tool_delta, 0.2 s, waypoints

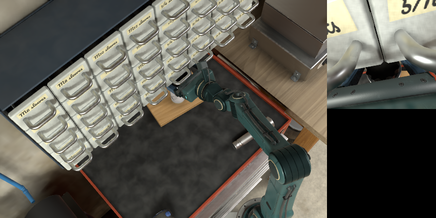R -34 1058 628, -64 38 67, 72 0 69, 102. Camera 1277, -7 90 42, 100 7 0

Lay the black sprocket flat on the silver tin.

R499500500501500499508
